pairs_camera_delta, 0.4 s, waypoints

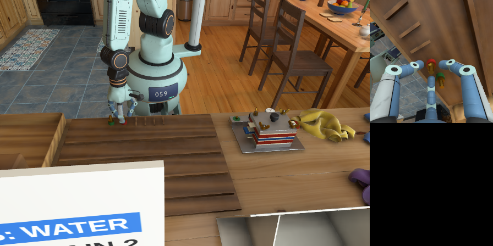R -247 -28 1023, -4 77 63, -80 36 -49, 36, tips 0 -26 146, 22 13 146, -22 13 146. Base. Camera 681, 5 -77 -63

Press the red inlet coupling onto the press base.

position x=+0 y=+0 z=+0 grip=-11 thumb thumb_x=+0 thumb_y=+7 thumb_z=+0 index index_x=-5 index_y=-3 index_z=+0 middle middle_x=+6 middle_y=-3 middle_z=+0 | base forward=+0 left=+0 turn_left=+0.0
